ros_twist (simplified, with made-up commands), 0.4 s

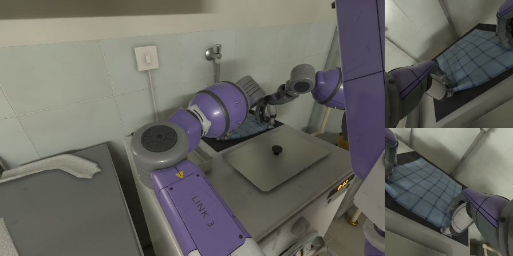R 593 -277 18, 0 0 -100, 100 -6 0, 36, tips 14 19 125, 21 68 125, 4 72 126, -12 69 122. L 599 -87 18, 1 0 -100, -100 4 -1, 0, tips 15 -43 123, 21 -56 125, 4 -60 124, -12 -54 122. Base. Camera 161 283 376, 77 -42 -49, -50 -86 -5

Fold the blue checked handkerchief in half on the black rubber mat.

right_twist: {linear: {x: -0.001, y: 0.000, z: 0.003}, angular: {x: 0.00, y: 0.00, z: 0.00}}
right_gripper: {position: 0.012}
right_thumb: {thumb_x: 0.000, thumb_y: 0.004, thumb_z: -0.001}
right_index: {index_x: 0.000, index_y: -0.008, index_z: 0.000}
right_middle: {middle_x: 0.000, middle_y: 0.027, middle_z: 0.001}
right_ring: {ring_x: 0.000, ring_y: -0.008, ring_z: 0.000}
left_twist: {linear: {x: 0.000, y: 0.000, z: 0.000}, angular: {x: 0.00, y: 0.00, z: 0.00}}
left_gripper: {position: 0.000}
left_thumb: {thumb_x: 0.000, thumb_y: 0.000, thumb_z: 0.000}
left_index: {index_x: 0.000, index_y: 0.000, index_z: 0.000}
left_middle: {middle_x: 0.000, middle_y: 0.000, middle_z: 0.000}
left_ring: {ring_x: 0.000, ring_y: 0.000, ring_z: 0.000}
cmd_vel: {linear: {x: 0.000, y: 0.000}, angular: {z: 0.000}}
